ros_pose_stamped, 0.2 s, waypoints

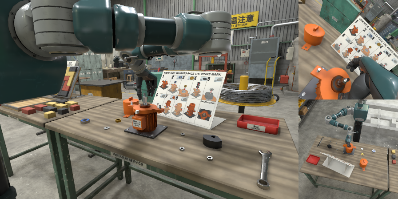R 493 -51 1026, 0 0 -100, 100 1 0, 69, tips 15 4 124, 24 89 125, 7 89 125, -10 40 66, -21 39 59. Base. Camera -140 -499 1190, 81 54 -23, 55 -83 -4
pose: {position: {x: 0.4930, y: -0.0510, z: 1.0264}, orientation: {x: -0.703, y: -0.711, z: -0.001, w: 0.001}}
gripper: {position: 0.0692}
thumb: {thumb_x: 0.0148, thumb_y: 0.0044, thumb_z: 0.1242}
index: {index_x: 0.0240, index_y: 0.0885, index_z: 0.1251}
middle: {middle_x: 0.0065, middle_y: 0.0887, middle_z: 0.1251}
ring: {ring_x: -0.0098, ring_y: 0.0402, ring_z: 0.0662}
little: {little_x: -0.0211, little_y: 0.0387, little_z: 0.0593}
base: {forward: 0.0000, left: 0.0000, turn_left: 0.000}

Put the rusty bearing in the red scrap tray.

pose: {position: {x: 0.4925, y: -0.0515, z: 0.9860}, orientation: {x: -0.703, y: -0.711, z: -0.002, w: -0.002}}
gripper: {position: 0.0691}
thumb: {thumb_x: 0.0149, thumb_y: 0.0045, thumb_z: 0.1243}
index: {index_x: 0.0240, index_y: 0.0891, index_z: 0.1249}
middle: {middle_x: 0.0065, middle_y: 0.0885, middle_z: 0.1251}
ring: {ring_x: -0.0099, ring_y: 0.0404, ring_z: 0.0657}
little: {little_x: -0.0209, little_y: 0.0386, little_z: 0.0592}
base: {forward: 0.0002, left: -0.0001, turn_left: 0.000}
